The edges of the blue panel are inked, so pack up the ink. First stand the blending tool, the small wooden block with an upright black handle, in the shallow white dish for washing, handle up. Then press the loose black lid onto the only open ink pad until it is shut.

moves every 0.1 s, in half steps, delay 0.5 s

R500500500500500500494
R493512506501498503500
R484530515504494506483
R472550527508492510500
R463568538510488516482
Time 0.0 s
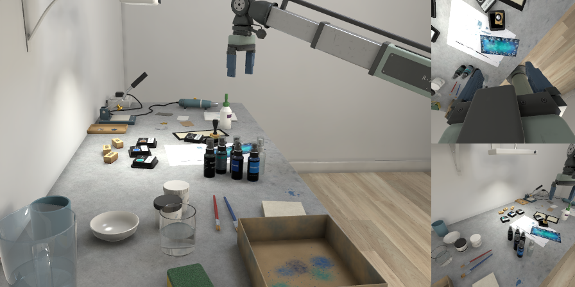C517 R527550603500600500563500578094e548500592

R456580544511486518500
R456582544511486518488
R457582540512486517500
R460580534510488516500
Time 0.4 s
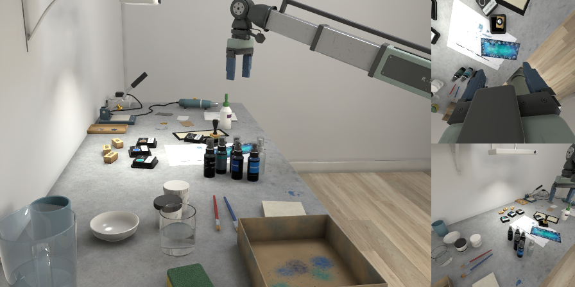C517 R525555605497600502561500580079e548503593

R468574527508492512500
R479556517
R490534508
hold
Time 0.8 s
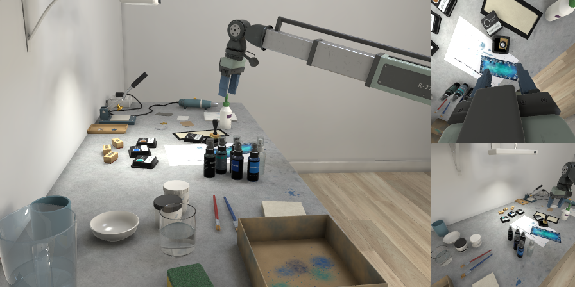C517 R516572614484598509553501585056e546518597

hold
hold
hold
R495520502
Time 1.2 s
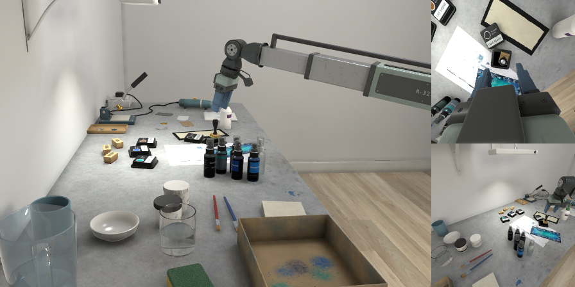C517 R509586619477597512548500588056e545532600

R489542504
R486556507
R488558508
R488552508
R491544505
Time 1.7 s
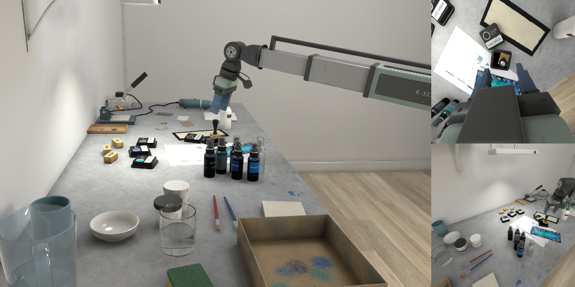C517 R509587619477597512548500588056e544534600

R495524502
hold
hold
R500500500500500500460
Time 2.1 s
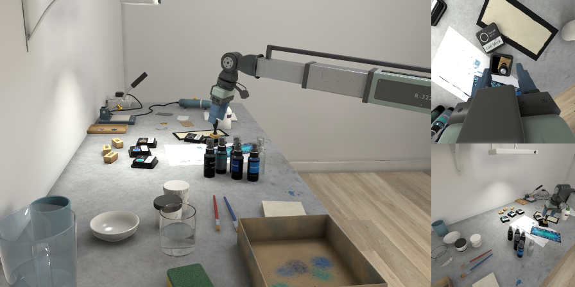C517 R507597620477597512548500588056e542543601

R500500500500500500460
R500500500500500500460
R500500500500500500460
R500500500500500500460
R500500500500500500466
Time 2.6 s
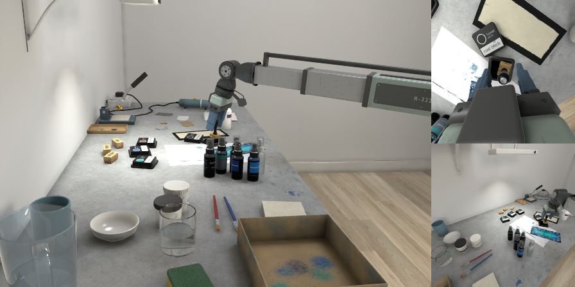C517 R505603621477596512548500588056e541548602

hold
hold
hold
hold
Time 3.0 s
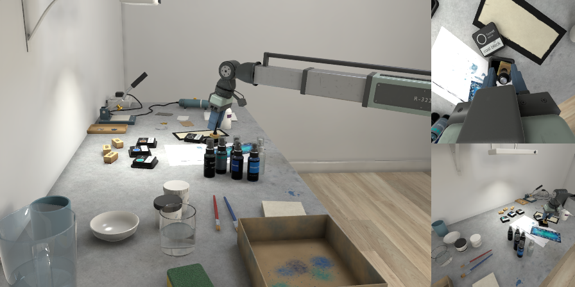C517 R505603621477596512548500588030e541548602

R500474500
R501446498
R498428490
R492424479500498500500
R485438451500494500500
R478458424500488500500
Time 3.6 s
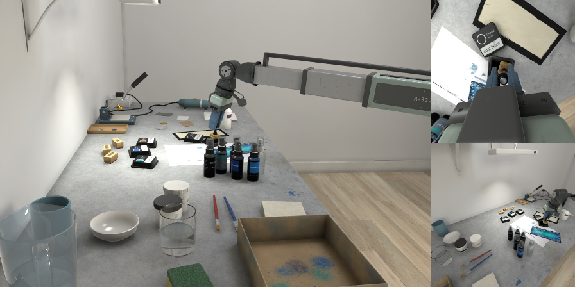C517 R505603621477596512548500588022e541548602

R471476405500486500500
R467494399500486500500
R466500396500486500500
R467500395500484500500
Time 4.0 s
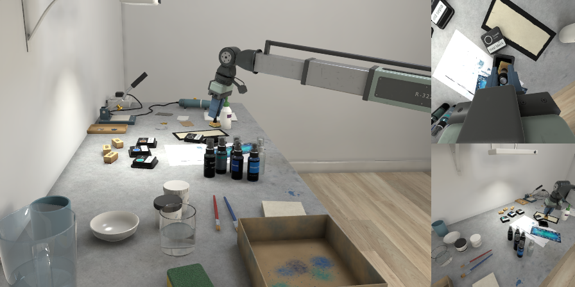C517 R505589619477596512548500588022e540536600

R469500395498484499500
R470500398498486499500
R467500395500486500500
R468500397500486500500
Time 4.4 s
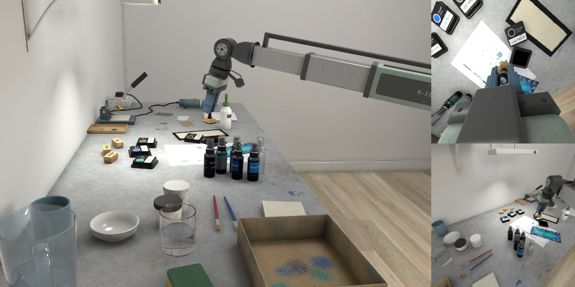C517 R499583600476596511540500592022e536531584

R469500395499486502500
R469500395499486502500
R467500395500486500500
R466500396498484499500
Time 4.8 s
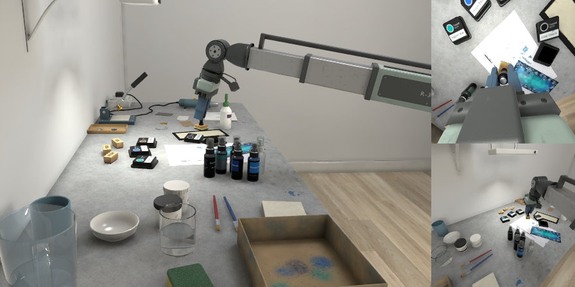C517 R492583578475597508529500596022e530531566

R469500400498484499500
R469500395500486500500
R469500395500486500500
R468500397500486500500
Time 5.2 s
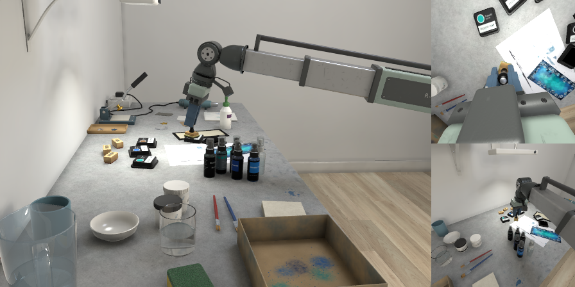C517 R485583555474596505519500598022e525531547

R467500395498486499500
R468500397497486501500
R470500398499486502500
R470500394500484500500
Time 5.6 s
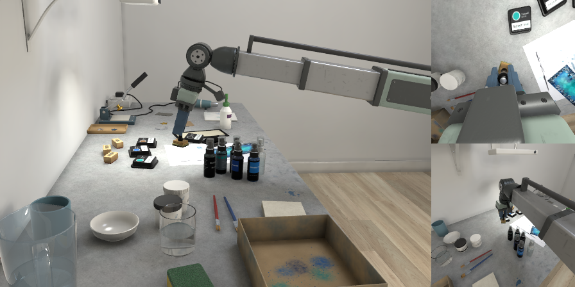C517 R478583532474597503508499600022e518531529

R469500395500486500500
R468500397500486500500
R467500399500486500500
R468504397498486499500
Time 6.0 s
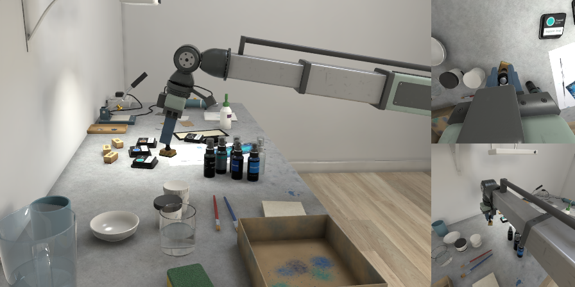C517 R472583513474597500499500600022e511531511

R470512398497486501500
R470520398499484502500
R471530405500484500500
R472538412500486500500
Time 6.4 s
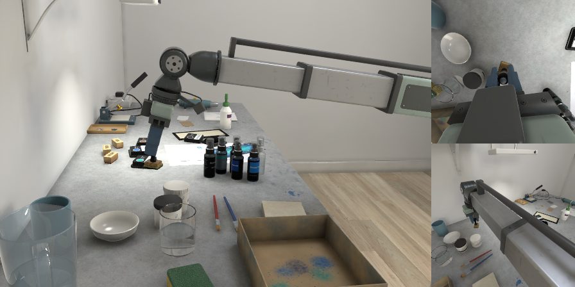C517 R465583488474597497487499599022e504531492

R478538428500490500500
R486528449500492500500
R494516475
hold
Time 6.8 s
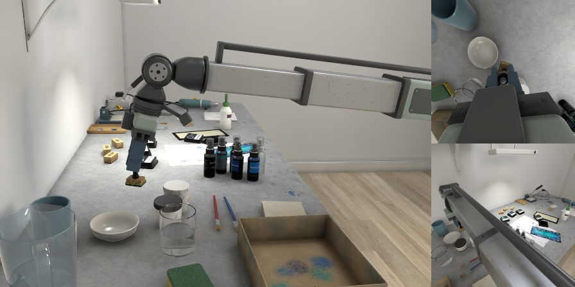C517 R458586465475597494476500597022e497533474

R500500500
hold
R499502502
R496520500
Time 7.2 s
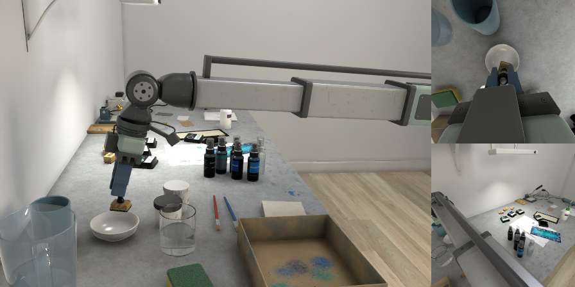C517 R453593450475597492468500595022e492539461

R489538499
R487544499
R491540500
R493534501
R497526501
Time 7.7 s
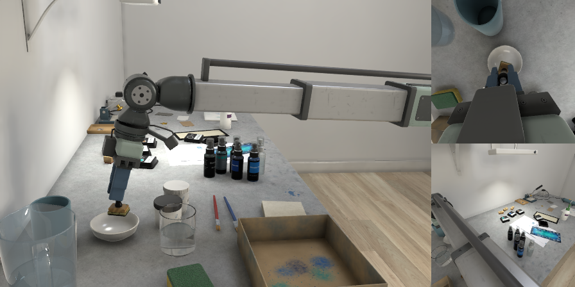C517 R453595449475597492467500594022e491540460

hold
hold
R500500500
hold
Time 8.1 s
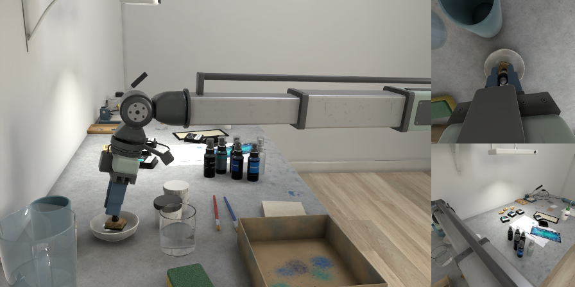C517 R451604449476597492467500594022e489548460

R500500500500500500530
hold
hold
hold
hold
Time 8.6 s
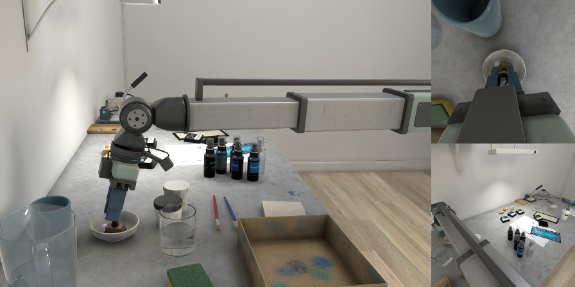C517 R451606449476597492467500594022e489551460

hold
hold
hold
R505474503
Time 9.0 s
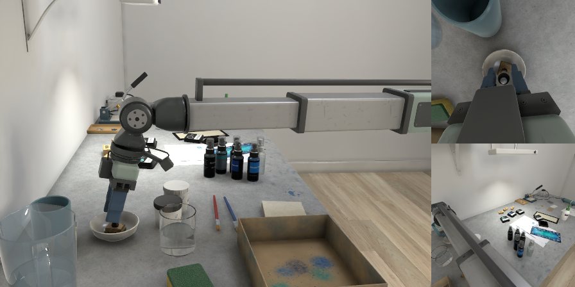C517 R451606449476597492467500594041e489551460

R514448504500500500503
R521426507
R524418515500500500506
R525426542501502498500
R525450571500506496508
